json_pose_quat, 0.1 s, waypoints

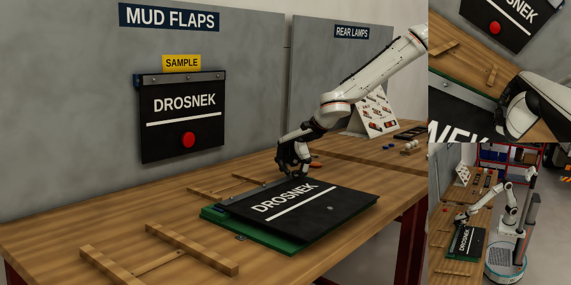R 596 232 43, 1 1 -100, 99 -15 1, 0, tips 24 50 154, 26 79 157, 9 61 104, -14 57 93, -30 56 84. Base. Camera -100 1319 460, 68 -70 -23, -71 -70 1
{"arm": {"position": [0.596, 0.232, 0.043], "rotation": [0.002, -0.759, -0.651, -0.006], "gripper": 0.000, "thumb": [0.024, 0.050, 0.154], "index": [0.026, 0.079, 0.157], "middle": [0.009, 0.061, 0.104], "ring": [-0.014, 0.057, 0.093], "little": [-0.030, 0.056, 0.084]}, "base": [0.000, 0.000, 0.000]}

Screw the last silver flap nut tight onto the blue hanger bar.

{"arm": {"position": [0.595, 0.231, 0.042], "rotation": [0.001, -0.889, -0.458, -0.005], "gripper": 0.001, "thumb": [0.024, 0.053, 0.153], "index": [0.026, 0.076, 0.155], "middle": [0.009, 0.062, 0.099], "ring": [-0.014, 0.058, 0.089], "little": [-0.029, 0.057, 0.080]}}
